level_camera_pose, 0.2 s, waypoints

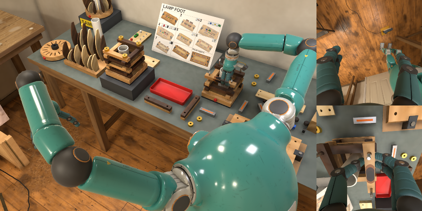R 296 958 1056, 1 100 -1, -56 0 -83, 18, tips 0 -17 145, 12 18 146, -12 18 146. L -391 754 601, 0 100 1, 84 -1 54, 126, tips 0 75 145, 12 -74 147, -12 -74 147. Base. Camera 1112, -4 73 69, 100 5 0
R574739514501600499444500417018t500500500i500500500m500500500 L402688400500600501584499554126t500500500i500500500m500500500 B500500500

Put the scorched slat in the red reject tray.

R574735514501600499444500417004t500517493i500486495m500486495 L402689400
